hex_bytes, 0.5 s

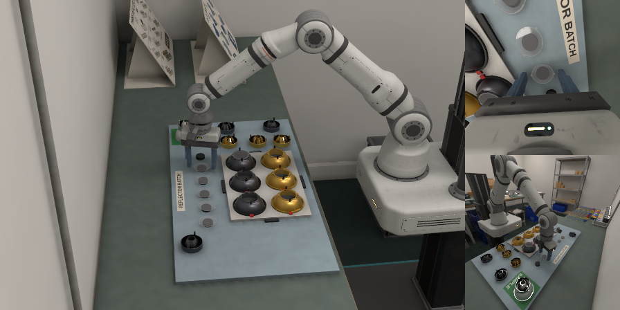R -93 1130 1692, 1 100 0, -99 0 16, 64. Base. Camera 1166, 0 54 84, 100 0 0

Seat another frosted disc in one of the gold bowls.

8018038238078018078D4800800800
